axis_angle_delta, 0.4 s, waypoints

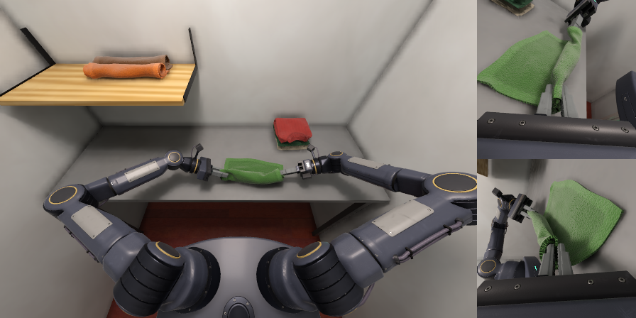R 437 -197 863, 0 93 -37, 33 -35 -87, 5. L 437 61 856, 0 -90 -44, -92 -17 35, 12. Base. Head 0 52. Camera 48 0 1465, 61 0 -79, 0 -100 0

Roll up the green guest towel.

right position: 0.0 0.0 0.0; rotation: 0.02 0.91 -0.41 2.1; gripper: 0.0
left position: 0.2 0.1 0.4; rotation: -0.07 0.90 0.43 31.5; gripper: 0.7
base: 0.0 0.0 0.0
head: 0.2 -0.1
